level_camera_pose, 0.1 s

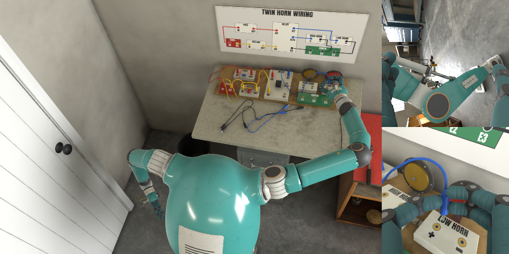R 457 1391 1169, -12 19 97, 95 -27 17, 5, tips 0 -12 129, 12 9 131, -12 10 131. L -477 1885 702, 40 38 -83, -21 93 32, 126, tips 0 75 145, 12 -74 147, -12 -74 147. Base. Camera 2340, -13 82 56, 99 16 0
R614848542488519597595473517005t500500500i500500500m500500500 L381971426540538417479593532126t500500500i500500500m500500500 B500500500

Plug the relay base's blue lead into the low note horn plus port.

R614850542488520597598485515000t500505497i500495498m500495497
